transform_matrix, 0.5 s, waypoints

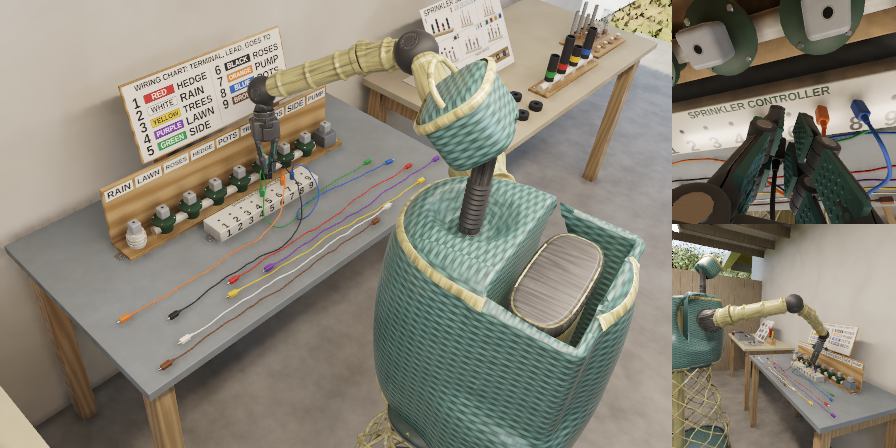R 834 -357 119, -22 18 -96, -63 -78 0, 12. Base. Camera -266 944 1355, 41 -64 -65, -82 -58 5
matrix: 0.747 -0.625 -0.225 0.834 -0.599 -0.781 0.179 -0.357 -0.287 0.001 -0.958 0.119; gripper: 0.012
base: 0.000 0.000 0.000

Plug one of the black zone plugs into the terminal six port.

matrix: 0.748 -0.618 -0.242 0.837 -0.589 -0.786 0.188 -0.355 -0.306 0.002 -0.952 0.108; gripper: 0.000
